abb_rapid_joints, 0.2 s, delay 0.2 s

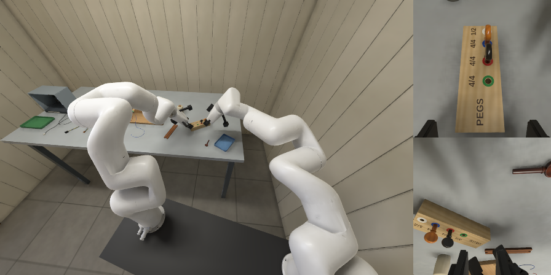R joints 40 55 -1 51 27 53 125, 627 219 129, 8 52 -85, -99 15 -1, 28. L joints -29 21 20 117 51 33 -100, 641 365 66, 42 -45 -79, -73 -68 0, 83. Camera -26 24 706, 65 20 -73, 30 -95 0
T_ROB_R: MoveAbsJ [39.6,54.7,-0.8,51.0,27.3,52.6,125.0], vmax, fine, tool0;
T_ROB_R: g_MoveTo 28.2;
T_ROB_L: MoveAbsJ [-29.5,20.9,20.1,116.9,50.8,33.1,-100.2], vmax, fine, tool0;
T_ROB_L: g_MoveTo 82.7;

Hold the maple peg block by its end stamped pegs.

T_ROB_R: MoveAbsJ [39.7,56.1,-0.7,49.9,27.3,52.3,124.9], vmax, fine, tool0;
T_ROB_L: MoveAbsJ [-29.8,27.1,23.3,114.9,51.2,27.5,-101.6], vmax, fine, tool0;
